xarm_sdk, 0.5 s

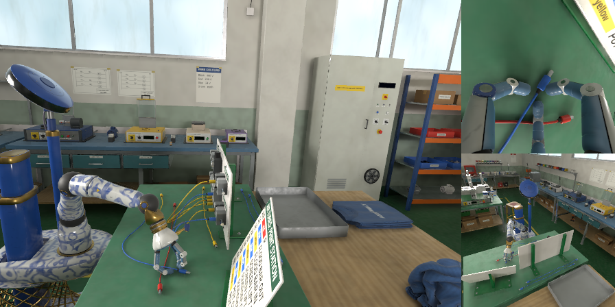R 576 -429 9, 44 -36 -82, -24 -93 28, 28, tips 0 -22 133, 19 11 133, -19 11 133. Base. Camera 631 -1289 647, 12 96 -24, 99 -12 4
arm.set_servo_cartesian([576.3, -428.9, 8.5, 161.1, -29.5, -4.9])
arm.set_gripper_position(167)
arm.move_thumb(0.0, -21.9, 132.5)
arm.move_index(18.6, 10.8, 132.7)
arm.move_middle(-19.3, 11.4, 132.8)
base.move(0.0, 0.0, 0.0)

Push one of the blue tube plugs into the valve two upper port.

arm.set_servo_cartesian([577.8, -428.1, 3.6, 160.6, -29.3, -4.6])
arm.set_gripper_position(188)
arm.move_thumb(0.0, -25.9, 135.8)
arm.move_index(19.1, 11.4, 132.8)
arm.move_middle(-20.3, 10.3, 133.8)
base.move(0.2, 0.0, 0.0)
